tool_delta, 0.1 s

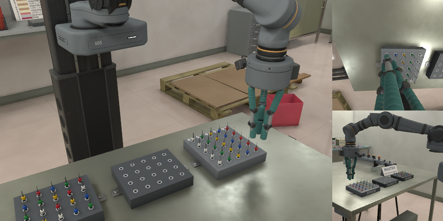R 232 398 642, 0 100 1, -28 1 -96, 15. Camera 484, -1 46 89, 100 1 0

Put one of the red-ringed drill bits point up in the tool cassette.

R501500517
